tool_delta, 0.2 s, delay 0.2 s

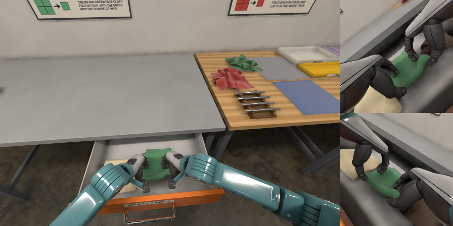R -11 584 238, -28 95 -14, -34 4 94, 31, tips 15 26 124, 21 72 125, 4 72 125. L -102 584 230, 18 98 -4, -3 -4 -100, 43, tips 15 -18 124, 21 -76 125, 4 -75 125. Base. Head -6 46. Camera 1305, 0 72 70, 100 0 0

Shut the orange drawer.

R509498476500500500507t500493500i500504500m500504500 L504502473500500500499t500501500i500500500m500500501 E500500
